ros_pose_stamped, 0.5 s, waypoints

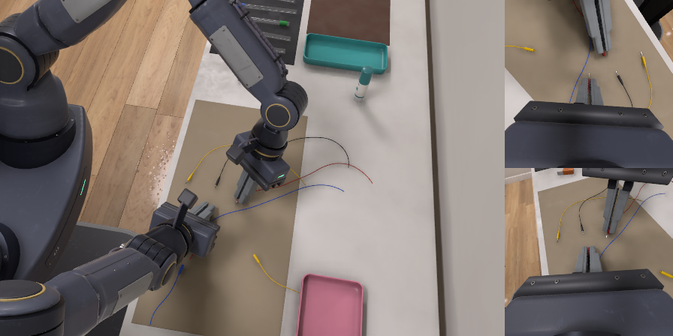R 429 50 15, 23 78 -59, 96 -28 0, 4. L 492 94 16, -24 -30 -92, -74 67 -2, 4. Camera 551 -404 885, -5 54 -84, 99 16 4
right_pose: {position: {x: 0.4285, y: 0.0500, z: 0.0151}, orientation: {x: -0.713, y: -0.533, z: -0.364, w: 0.273}}
right_gripper: {position: 0.0036}
left_pose: {position: {x: 0.4916, y: 0.0942, z: 0.0161}, orientation: {x: 0.393, y: -0.898, z: 0.090, w: 0.175}}
left_gripper: {position: 0.0036}

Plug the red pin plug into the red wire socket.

right_pose: {position: {x: 0.4305, y: 0.0504, z: 0.0151}, orientation: {x: -0.715, y: -0.533, z: -0.361, w: 0.272}}
right_gripper: {position: 0.0001}
left_pose: {position: {x: 0.4862, y: 0.1036, z: 0.0321}, orientation: {x: 0.434, y: -0.871, z: 0.217, w: 0.078}}
left_gripper: {position: 0.0001}
